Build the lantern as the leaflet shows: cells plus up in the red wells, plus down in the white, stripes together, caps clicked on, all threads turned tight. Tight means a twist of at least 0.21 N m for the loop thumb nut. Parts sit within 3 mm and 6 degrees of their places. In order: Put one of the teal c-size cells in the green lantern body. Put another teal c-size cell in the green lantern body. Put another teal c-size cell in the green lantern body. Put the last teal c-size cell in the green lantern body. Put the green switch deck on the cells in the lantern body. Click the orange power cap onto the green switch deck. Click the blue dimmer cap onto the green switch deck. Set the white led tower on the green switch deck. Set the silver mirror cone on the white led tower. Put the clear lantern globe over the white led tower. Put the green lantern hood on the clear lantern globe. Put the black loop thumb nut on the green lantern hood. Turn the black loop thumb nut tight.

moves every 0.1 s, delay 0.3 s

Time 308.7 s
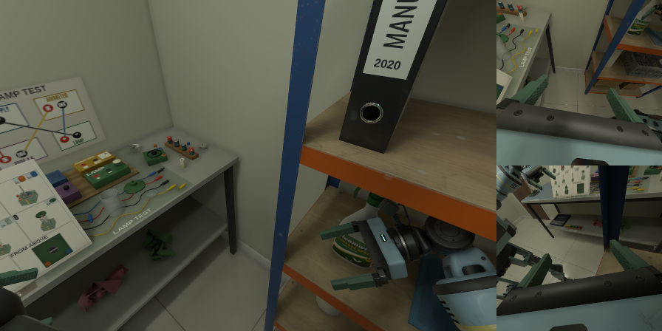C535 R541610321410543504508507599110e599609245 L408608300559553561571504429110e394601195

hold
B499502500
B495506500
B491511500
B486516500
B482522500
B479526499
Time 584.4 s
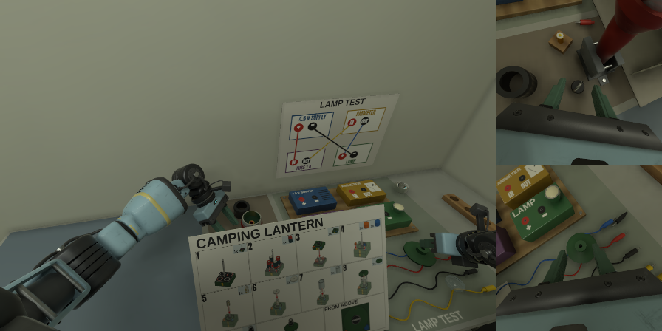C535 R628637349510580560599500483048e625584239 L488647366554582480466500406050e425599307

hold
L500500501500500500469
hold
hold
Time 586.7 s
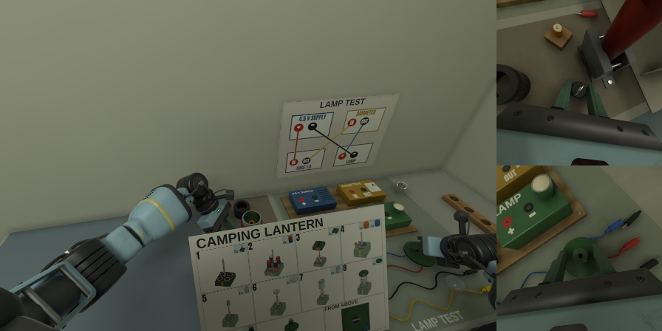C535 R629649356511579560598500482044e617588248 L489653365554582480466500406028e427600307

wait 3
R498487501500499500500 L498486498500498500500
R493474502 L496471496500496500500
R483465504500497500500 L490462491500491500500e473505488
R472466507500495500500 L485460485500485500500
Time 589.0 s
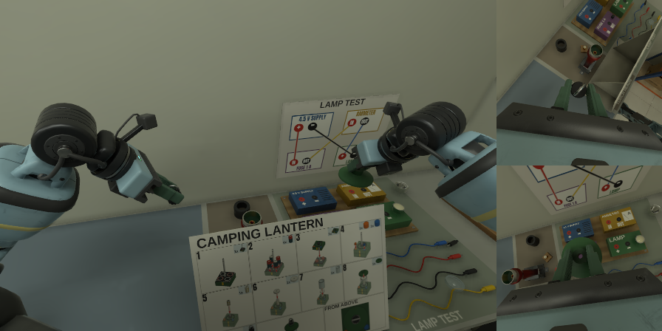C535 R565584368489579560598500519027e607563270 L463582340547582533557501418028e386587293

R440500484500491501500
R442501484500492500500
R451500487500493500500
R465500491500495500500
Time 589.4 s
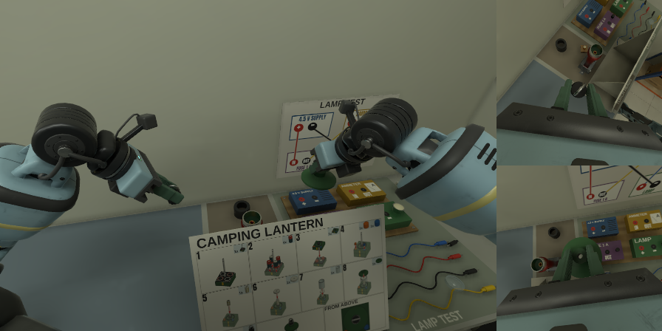C535 R538582361481579558595500531027e598563275 L462582340547582533557500418028e386587293

R480500494
R492500497
hold
R500500500500499500500
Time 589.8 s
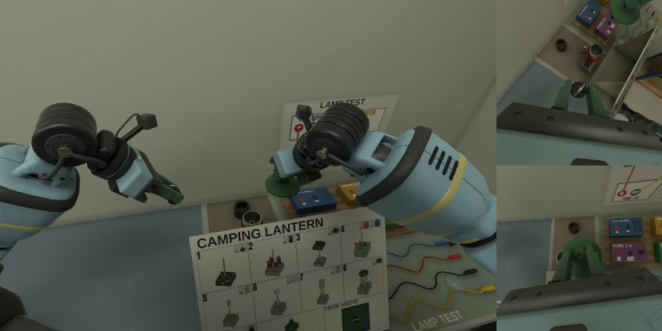C535 R517582356475579556591500541027e589563280 L462582340547582533557500418028e386587293

hold
hold
B499501502
B497504506
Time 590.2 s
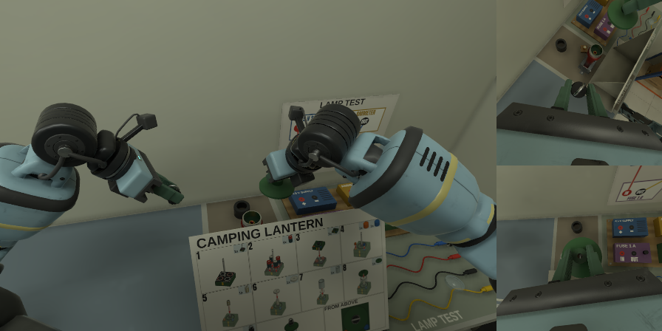C535 R515582355475579556591500542027e588563280 L462582340547582533557500418028e386587293

B494508513
B491513520
B488517527
B486520533
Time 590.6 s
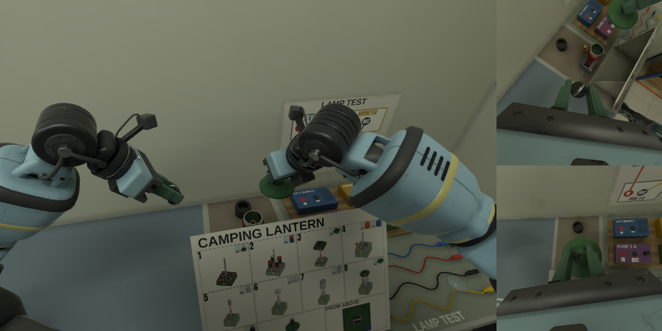C535 R515582355474579556591500542027e587563280 L462582340547582533557501418028e385587293

B483523539
B480526544
B478529548
B476532552
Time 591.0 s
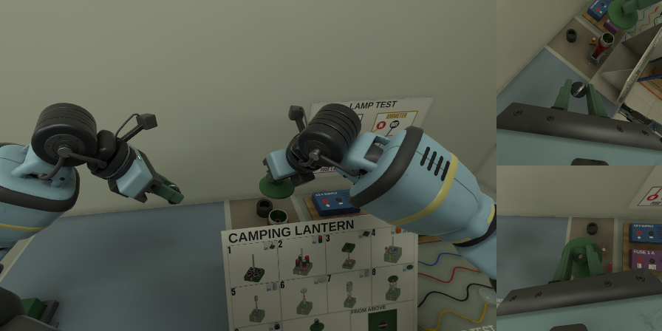C535 R515582355474579556591500542027e588563280 L462582340547582533557500418028e386587293

B475533555
B474534558
B473535559
B472536560
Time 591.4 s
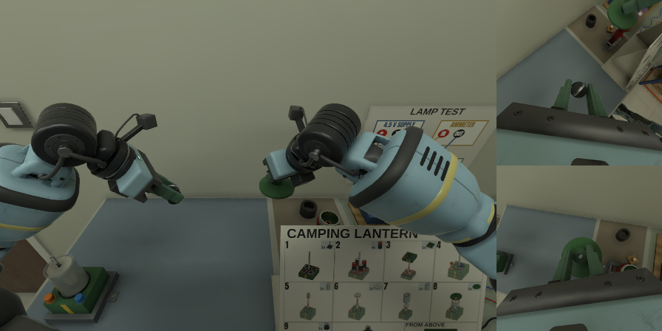C535 R515582355475579556591500542027e588563280 L462582340547582533557500418028e386587293

B472536560
B473535559
B474534557
B475533555
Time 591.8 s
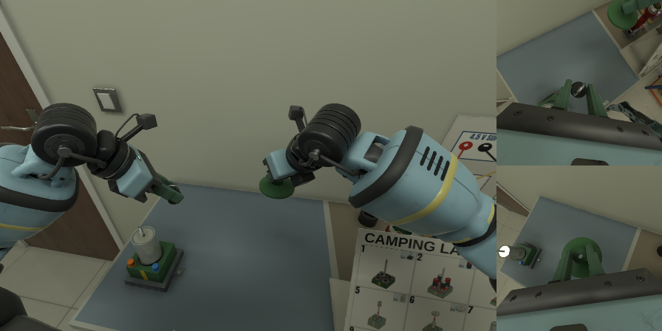C535 R515582355475579556591500542027e588563280 L462582340547582533557500418028e386587293

B477531552
B479529548
B480526543
B483523538
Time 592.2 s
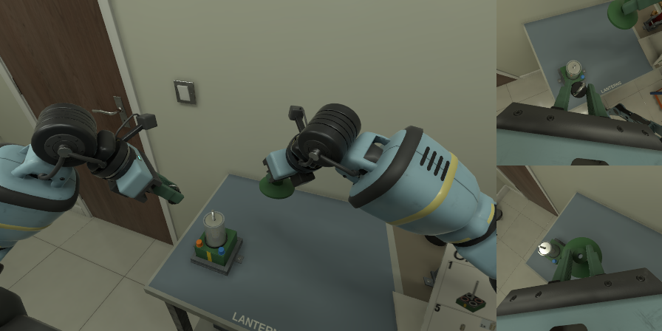C535 R515582355475579556591500542027e588563280 L462582340547582533557500418028e386588293

B486520533
B488516527
B491512520
B494508513
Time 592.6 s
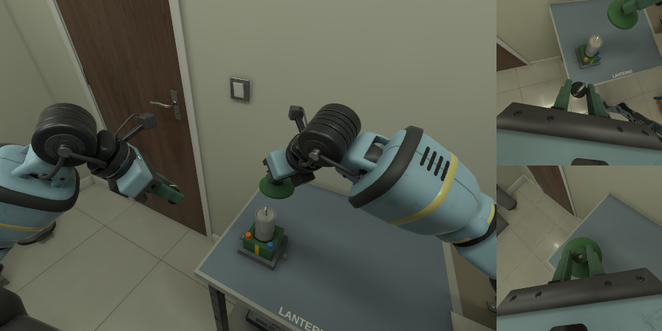C535 R515582355475579556591499542027e588563280 L463582340547582533557500418028e386588293

B498504506
hold
hold
hold
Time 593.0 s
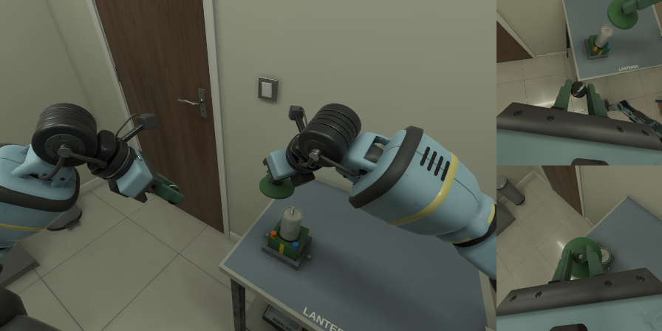C535 R515582355475579556591499542027e588563280 L463582340547582533557500418028e386588293

hold
hold
hold
hold
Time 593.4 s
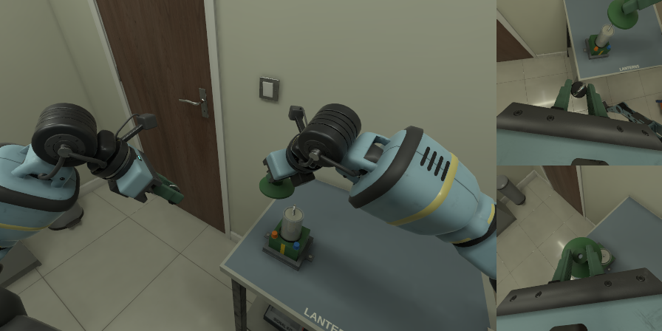C535 R515582355474579556591500542027e588563280 L462582340547582533557500418028e385587293

R501511499
R501522498
R501533497
R501537496
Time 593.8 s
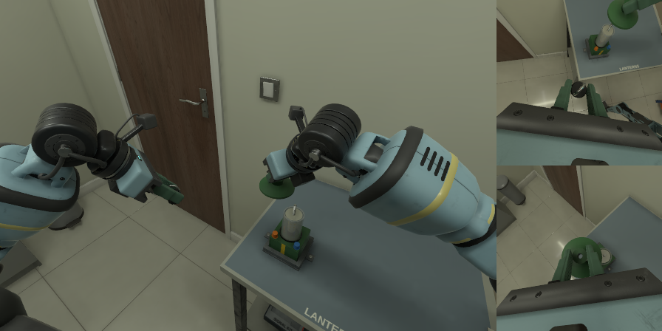C535 R515582355475579556591500542027e588563280 L462582340547582533557500418028e386587293

R501531497
R500520498
R500510499
hold
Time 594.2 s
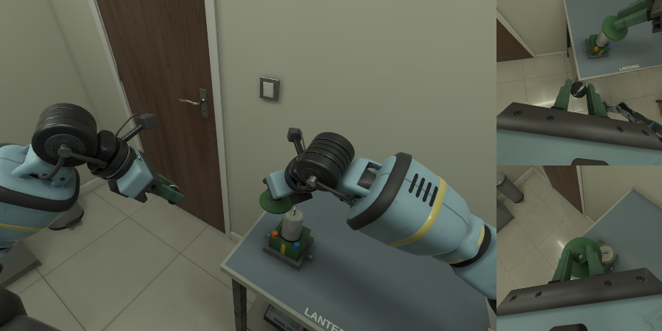C535 R516595354475579556591500542027e589571278 L462582340547582533557500418028e386588293

hold
R513500507499500500500
R526501514
R532502518
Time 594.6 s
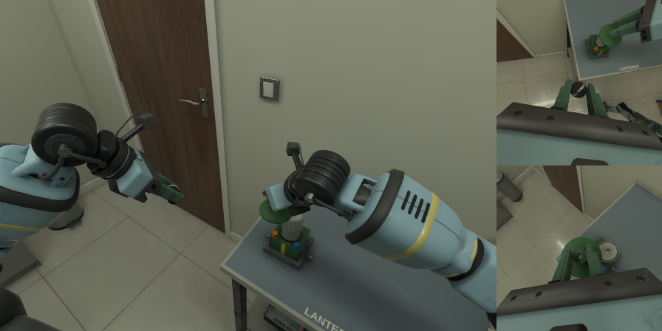C535 R516601353474579556591500542027e590574276 L462582340547582533557501418028e386587293

R531504518
R521508512
R507511504
R501511500
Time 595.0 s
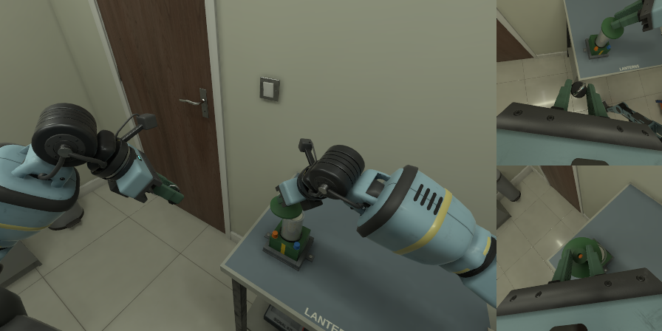C535 R524601358474580555591500542027e593573275 L462582340547582533557500418028e386588293

R500508499
R500504500
hold
hold
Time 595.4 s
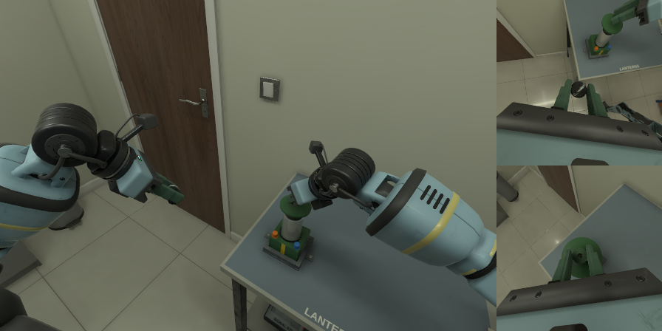C535 R530605361474579555591500542027e595574274 L462582340547582533557500418028e386587293

hold
R500507499
R500514499
R500515500
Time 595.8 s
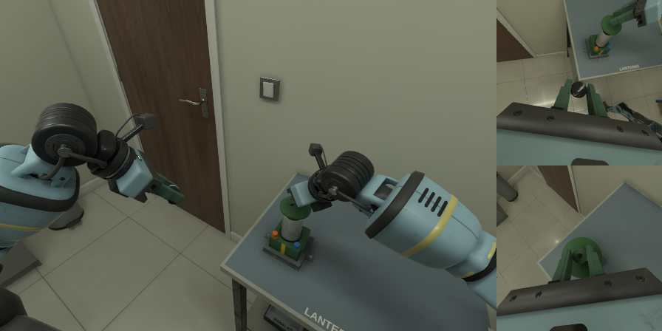C535 R530606362474579555591500542027e595575274 L462582340547582533557500418028e386587293

R500511500
R500508500
R500508500
R500505500
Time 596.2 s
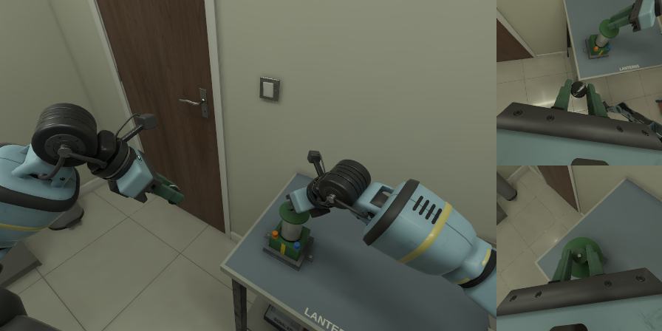C535 R530611361474579555591500542027e594577273 L462582340547582533557500418028e386588293

R500503499
hold
hold
R500502500499500500511
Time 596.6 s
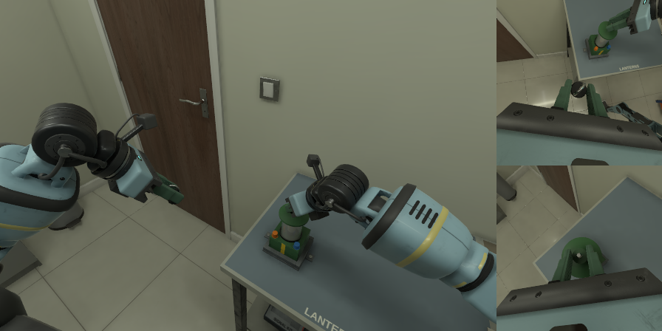C535 R530613362475579556591500542027e594578273 L462582340547582533557501418028e386588293

hold
R500501500
R500499500
hold
hold
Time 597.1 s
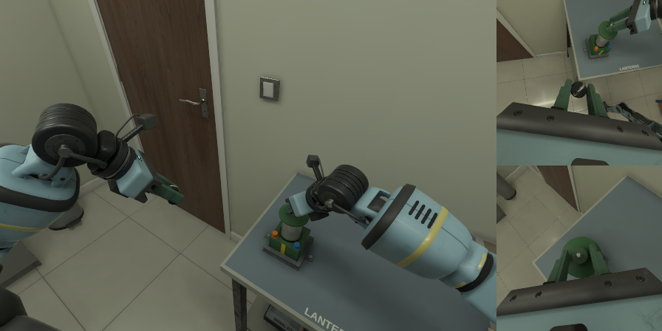C535 R530614361475580555591500542038e594579273 L462582340547582533557500418028e386588293

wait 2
R505497489 L514505503
R512493477 L529510506
R524489470 L545514508
R534486469501500501500 L555517510
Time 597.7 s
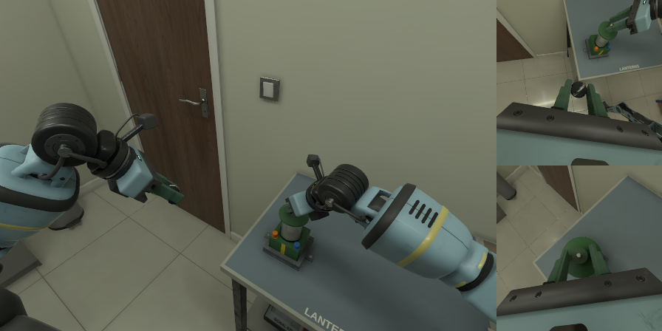C535 R530614361475580555591500542038e594578273 L462582340547582533557500418028e386587293

R543485474 L559520511e550516520
R550485479501500501500 L560520511
R553485482501500501500 L560520511
R554486482501500501500 L559520511
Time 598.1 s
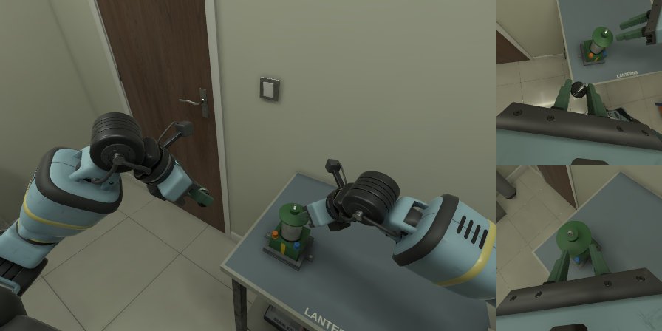C535 R540609350475579556591500542038e607579264 L480589344547582533557500418028e400592302

R554486483501500501500 L558520511500500499500
R553485483501500501500 L554518510
R553485483502501501500e525484462 L542514508
R553486482 L528509505
